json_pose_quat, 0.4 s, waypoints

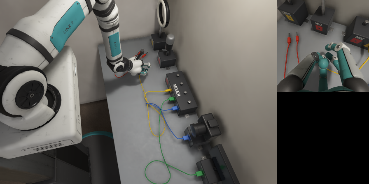R 480 372 82, 68 28 -67, -27 -76 -59, 20, tips 0 16 124, 23 -8 147, 10 13 147, 13 -17 91, -16 -5 147. Base. Camera 291 -268 936, 11 49 -87, 97 -23 0
{"arm": {"position": [0.480, 0.372, 0.082], "rotation": [0.249, -0.882, 0.244, -0.318], "gripper": 0.020, "thumb": [0.000, 0.016, 0.124], "index": [0.023, -0.008, 0.147], "middle": [0.010, 0.013, 0.147], "ring": [0.013, -0.017, 0.091], "little": [-0.016, -0.005, 0.147]}, "base": [0.000, 0.000, 0.000]}

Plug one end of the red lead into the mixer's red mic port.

{"arm": {"position": [0.451, 0.479, 0.068], "rotation": [0.288, -0.903, 0.138, -0.287], "gripper": 0.022, "thumb": [0.000, 0.019, 0.121], "ring": [0.013, -0.017, 0.093], "little": [-0.015, -0.005, 0.147]}}
